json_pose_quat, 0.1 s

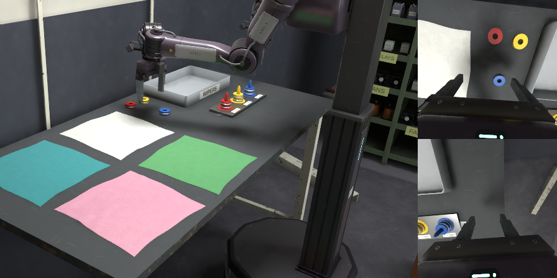R 388 -308 97, 0 0 -100, 0 -100 0, 56. L 522 266 85, 0 0 -100, 0 -100 0, 110. Base. Camera -427 1556 671, 43 -79 -43, -86 -51 8
{"right": {"position": [0.388, -0.308, 0.097], "rotation": [0.001, -1.000, 0.001, 0.001], "gripper": 0.056}, "left": {"position": [0.522, 0.266, 0.085], "rotation": [0.001, -1.000, 0.000, 0.001], "gripper": 0.110}, "base": [0.000, 0.000, 0.000]}

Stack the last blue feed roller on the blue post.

{"right": {"position": [0.388, -0.308, 0.096]}, "left": {"position": [0.522, 0.265, 0.084], "gripper": 0.070}}
